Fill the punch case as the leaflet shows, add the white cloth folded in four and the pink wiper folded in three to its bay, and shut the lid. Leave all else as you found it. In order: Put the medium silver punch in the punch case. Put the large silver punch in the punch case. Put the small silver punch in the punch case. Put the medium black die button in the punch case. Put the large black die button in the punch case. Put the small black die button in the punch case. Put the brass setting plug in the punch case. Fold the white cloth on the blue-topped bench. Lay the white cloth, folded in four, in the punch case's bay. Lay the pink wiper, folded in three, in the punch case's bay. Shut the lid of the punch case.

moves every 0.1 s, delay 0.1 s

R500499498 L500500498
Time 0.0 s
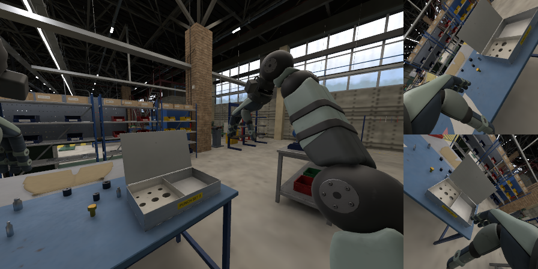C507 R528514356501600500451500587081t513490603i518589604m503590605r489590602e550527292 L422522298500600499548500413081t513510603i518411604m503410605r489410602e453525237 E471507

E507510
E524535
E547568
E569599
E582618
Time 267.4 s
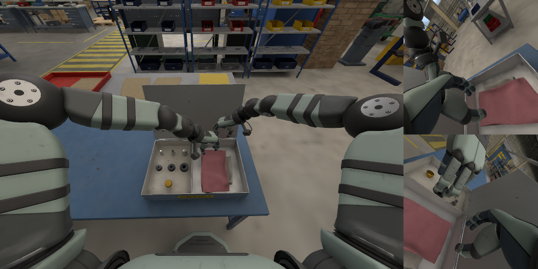C549 R521622356500600500407500537041t513513604i520566605m506566605r492534555e578542295 L504615331501600500413501451040t513487604i520435605m505434605r492466555e429533292 E500549

R485473493500517500500 L459471526500481501500e479491485
R485473493500517500500 L460470526500481500500
R484472493500517500500 L460470526500481500500
R485472493500517500500 L459470526500481500500
R485473493500517500500 L460470526500481500500
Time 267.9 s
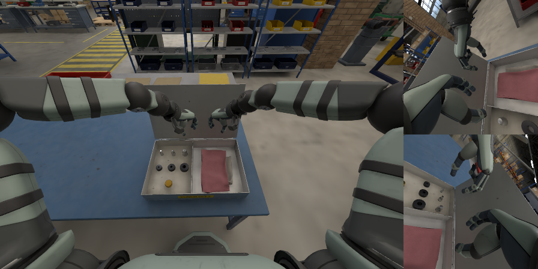C549 R513607353500600500424500565041t513513604i520566605m506566605r492534555e576532288 L483600345501600500435501424040t513487604i520435605m505434605r492466555e418527283 E500549

R485473493500517500500 L460471526500481501500
R486472494500518500500 L460470527500481501500
R486472494500518500500 L461470526500482500500
R485473493500517500500 L461471526501482500500
R485473493500517500500 L460471526501481501500
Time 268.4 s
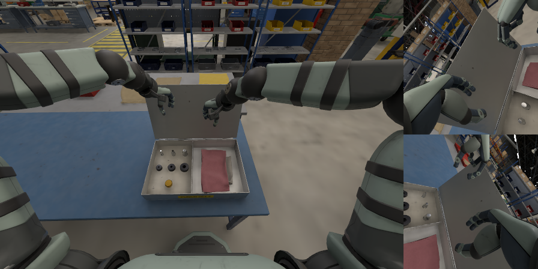C549 R506593350500600500448500586041t513513604i520566605m506566605r492534555e568522283 L462584360501600500465501406040t513487604i520435605m505434605r492466555e417523278 E500549

R485472493501517500500e476489492 L460471525500481501500
R486472493500517500500 L464471527500481500500
R487473493500517500500 L467474531500482500500
R487474494500517500500 L475480535500486501500
R488477495500515500500 L486486539501493501500
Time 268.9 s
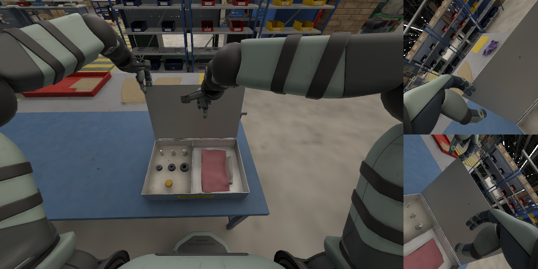C549 R498578347500600500478500598041t513513604i520566605m506566605r492534555e555515277 L442570377501600500498500400040t513487604i520435605m505434605r492466555e425523282 E500549

R490480495500513500500 L494491539e538534536
R493484496500510500500 L499494532
R495489496500507500500 L502494520502501501500
R498494496 L503496508
R500497497
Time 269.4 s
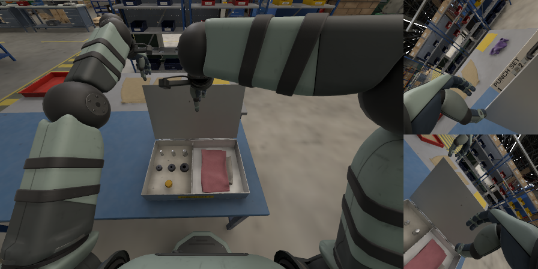C549 R493570345500600500497500600041t513513604i520566605m506566605r492534555e543512271 L439567393500600500502500400040t513487604i520435605m505434605r492466555e442539298 E500549

hold
hold
hold
hold
hold
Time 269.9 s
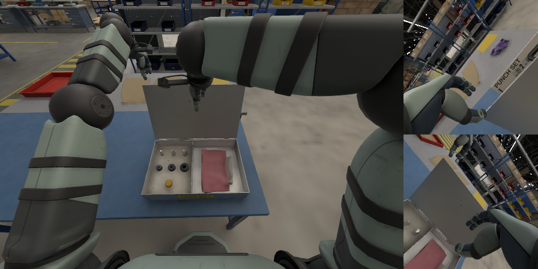C549 R493570346500600500497500600041t513513604i520566605m506566605r492534555e543512272 L439566394500600501502501400040t513487604i520435605m505434605r492466555e443541299 E500549

hold
L501499496
hold
hold
hold
R502500499 L501500496
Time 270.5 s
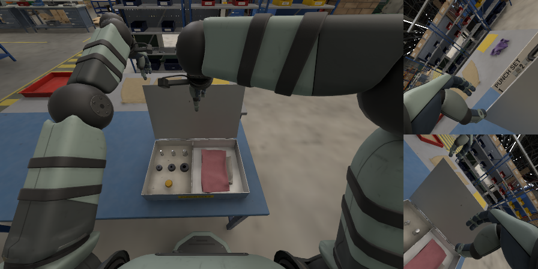C549 R493570345500600500497500600041t513513604i520566605m506566605r492534555e543512272 L439566394500600501502501400040t513487604i520435605m505434605r492466555e443541299 E500549

R503500499 L502500495
L502500495500500500500
hold
hold
hold
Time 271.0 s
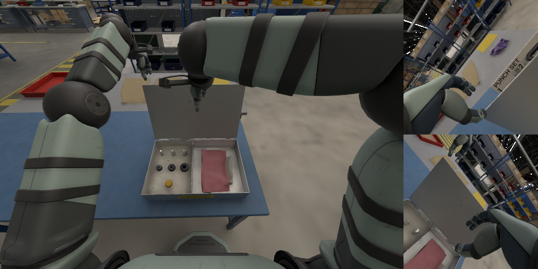C549 R493570346500600500497500600041t513513604i520566605m506566605r492534555e543512272 L439567393501600501502501400040t513487604i520435605m505434605r492466555e442539298 E500549

L500510496t500496500i500503500m500503500
L500519493t500492500i500506500m500506500
L499522490t500489500i500509500m500509500
L500521489500499500500t500495500i500505500m500509500
L500519488t500496500i500504500m500504500
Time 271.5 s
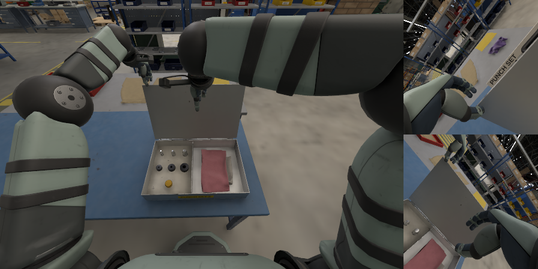C549 R493570346500600500497500600041t513513604i520566605m506566605r492534555e543512271 L439574391501600501501501400025t513479605i520442605m505441605r492466555e437535295 E500549

L501515485501500500500t500501500i499500500m500499500
L501506474503500500500t500495499i499502500m500501500r500500499
L501497462505500500500t500499500i500501500m500501500r499500500
L501494452507500501500i500501500m500501500r500500501
L502496449507500501500t500497499i500502499m500502499r500499500
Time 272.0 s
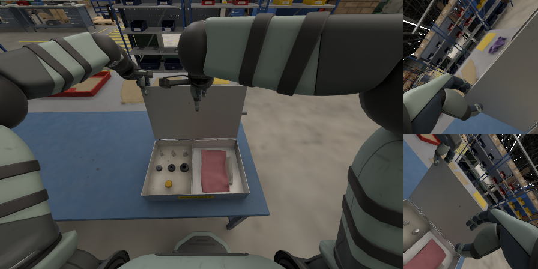C549 R493570345500600500497500600041t513513604i520566605m506566605r492534555e543512271 L439578378500600507502507400021t513476604i520443605m505443605r491466555e424526284 E500549

L503500449507500500500t500492498i499504499m500504498r500500498e467491465
L503504451506501500500t501490497i499505499m500505498e468497467
L503508453506501500500r500500498
L503510454506500500500t500495499i500503500m500503500r500500498
L503513454506500501500i500502500m500502500r500500498e471512479
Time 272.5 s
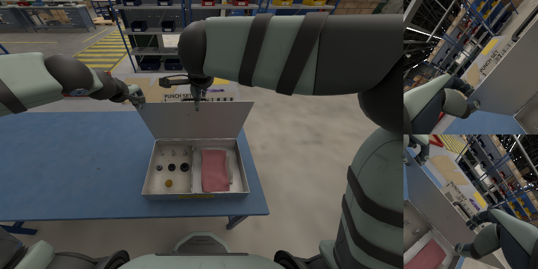C549 R493570346500600500497500600041t513513604i520566605m506566605r492534555e543512272 L440580353500598521501521402008t514467602i519447604m505447604r491466553e406521264 E500549

L504515456506500501500t499509503i501499501m500499502r500500503e468521487
L503514465505500500500t499508503e474522493
L502510475504500500500t500508502r500500503e483517497
L502505487e491509500
hold
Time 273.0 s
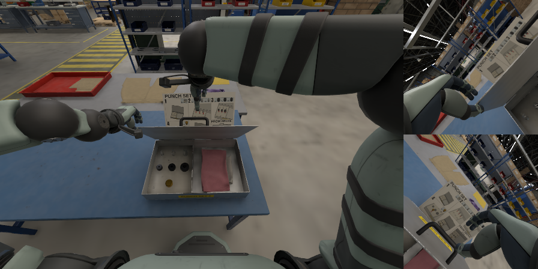C549 R493570346500600500497500600041t513513604i520566605m506566605r492534555e544512273 L441586336500595531501531405020t513479606i520447605m505446606r491466555e392529257 E500549

L502499500t500496499
Lt500494499
Lt500493499
Lt501492498
Lt501491498
